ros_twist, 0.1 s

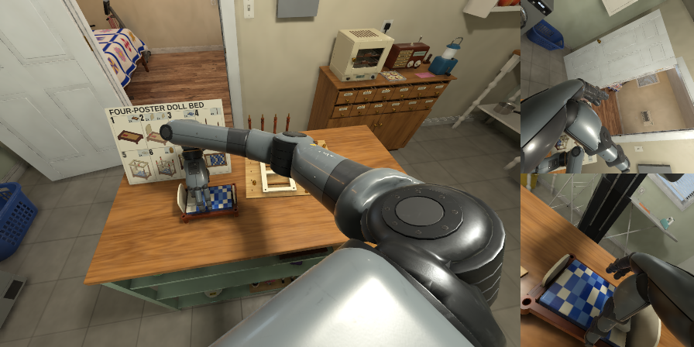R 554 -99 79, -2 0 -100, -91 41 1, 96, tips 17 -13 122, 29 106 123, 6 107 125, -13 40 67. L 431 153 630, 67 -73 13, -71 -59 38, 96, tips 17 13 122, 29 -106 123, 6 -107 125, -18 -107 121. Base. Head -33 50. Camera 115 -42 660, 54 -35 -76, -54 -84 0

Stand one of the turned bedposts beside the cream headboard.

right_twist: {linear: {x: -0.002, y: -0.022, z: 0.109}, angular: {x: -0.07, y: 0.05, z: -0.17}}
right_gripper: {position: 0.095}
right_thumb: {thumb_x: 0.001, thumb_y: 0.079, thumb_z: 0.020}
right_index: {index_x: -0.008, index_y: -0.091, index_z: 0.020}
right_middle: {middle_x: 0.000, middle_y: -0.034, middle_z: 0.001}
right_ring: {ring_x: 0.000, ring_y: 0.000, ring_z: 0.000}
left_twist: {linear: {x: 0.000, y: 0.000, z: 0.000}, angular: {x: 0.00, y: 0.00, z: 0.00}}
left_gripper: {position: 0.096}
left_thumb: {thumb_x: 0.000, thumb_y: 0.000, thumb_z: 0.000}
left_index: {index_x: 0.000, index_y: 0.000, index_z: 0.000}
left_middle: {middle_x: 0.000, middle_y: 0.000, middle_z: 0.000}
left_ring: {ring_x: 0.000, ring_y: 0.000, ring_z: 0.000}
cmd_vel: {linear: {x: 0.000, y: 0.000}, angular: {z: 0.00}}
head: {pan: 0.00, tilt: 0.00}
